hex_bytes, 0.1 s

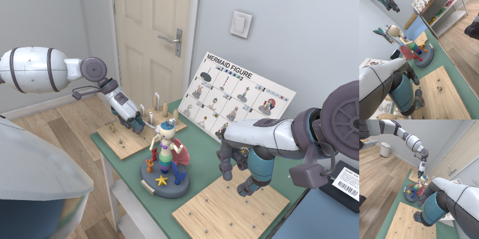R 134 337 267, 0 100 0, -52 0 85, 7, tips 21 39 153, 24 78 155, 9 54 93. L -134 551 649, 18 96 19, -81 4 59, 5, tips 24 -40 133, 27 -76 136, 9 -55 93. Camera 609, 5 60 80, 100 -8 0

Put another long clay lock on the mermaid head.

800800800800800800F278008008008008008008008008007C480F77E83A8158C5F4A800800800800800800800800800
